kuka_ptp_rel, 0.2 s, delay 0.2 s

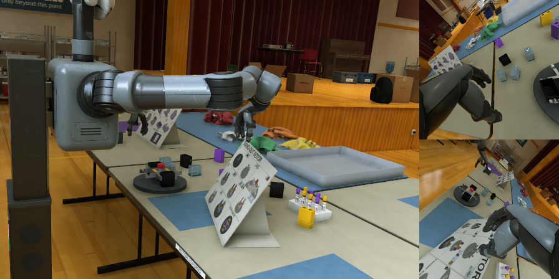R joints 80 62 -67 95 118 -63 -39, 588 -84 1123, 0 0 -100, 9 100 0, 45, tips 17 16 123, 26 78 124, 6 78 124, -13 40 66. L joints -43 63 29 125 46 -59 43, 392 547 1002, 0 -1 -100, -88 -47 0, 72, tips 17 -2 124, 28 -91 125, 6 -91 125, -13 -40 67. Torso joints 730. Base. Camera -178 -1263 1425, 46 86 -23, 89 -45 8

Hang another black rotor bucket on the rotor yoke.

R: PTP_REL {A1 -0.09, A2 0.29, A3 0.08, A4 0.27, A5 0.07, A6 0.00, A7 -0.03}
R: GRIP(45.3)
L: PTP_REL {A1 -0.07, A2 -0.04, A3 0.06, A4 0.10, A5 -0.04, A6 -0.03, A7 0.02}
L: GRIP(72.0)
SET_base({forward 23.0, left -1.0, turn_left -5.46})
